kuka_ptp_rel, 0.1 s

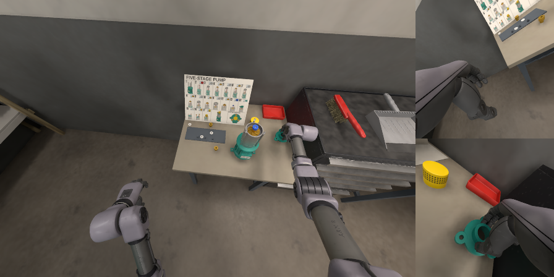R joints 37 26 41 21 -44 0, 612 -560 797, 0 1 -100, 94 -34 0, 40, tips 15 18 124, 23 73 125, 5 74 125, -12 41 57, -27 38 53. L joints -15 -8 140 -7 -88 -9, 346 263 915, -1 6 -100, -100 2 1, 59, tips 15 -10 125, 24 -84 126, 5 -84 125, -14 -85 122, -36 -84 109. Torso joints 478. Base. Camera 225 -9 1573, 48 -7 -87, -14 -99 0

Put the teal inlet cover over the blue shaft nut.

R: PTP_REL {A1 -1.81, A2 0.28, A3 5.30, A4 -0.68, A5 -3.31, A6 2.15}
R: GRIP(25.3)
L: PTP_REL {A1 0.04, A2 -0.08, A3 -0.03, A4 -0.05, A5 0.00, A6 -0.05}
L: GRIP(59.8)
